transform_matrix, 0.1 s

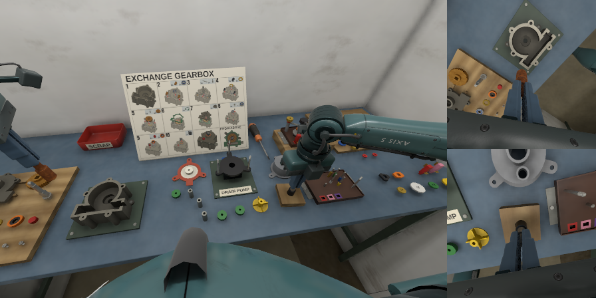R 363 -259 931, -1 0 -100, 1 -100 0, 5. L 392 328 1101, 1 0 -100, -91 -42 -1, 5. Base. Head -9 45. Camera 110 -12 1353, 70 -11 -70, -15 -99 0
right matrix: 1.000 0.013 -0.009 0.363 0.013 -1.000 0.003 -0.259 -0.009 -0.004 -1.000 0.931; gripper: 0.005
left matrix: 0.420 -0.908 0.007 0.392 -0.908 -0.420 -0.001 0.328 0.004 -0.006 -1.000 1.101; gripper: 0.005
base: 0.000 0.000 0.000
head: -0.149 0.780

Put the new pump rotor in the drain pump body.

right matrix: 1.000 0.013 -0.009 0.363 0.013 -1.000 0.004 -0.259 -0.009 -0.004 -1.000 0.935; gripper: 0.000
left matrix: 0.420 -0.908 0.007 0.391 -0.908 -0.420 -0.001 0.328 0.004 -0.006 -1.000 1.102; gripper: 0.000
